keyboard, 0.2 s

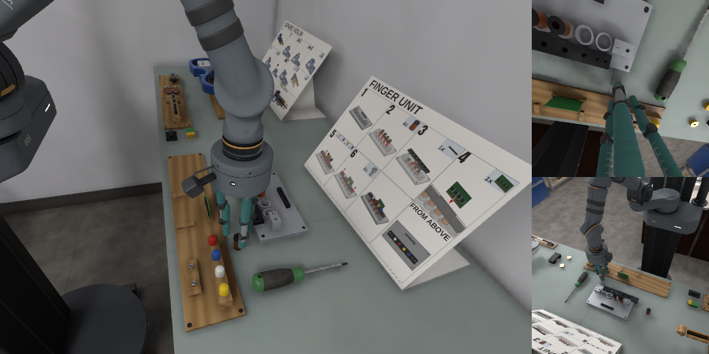R -18 446 375, 0 100 0, 98 0 -20, 36. Base. Camera 493, 5 62 78, 100 -8 0

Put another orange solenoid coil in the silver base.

> f11 x3
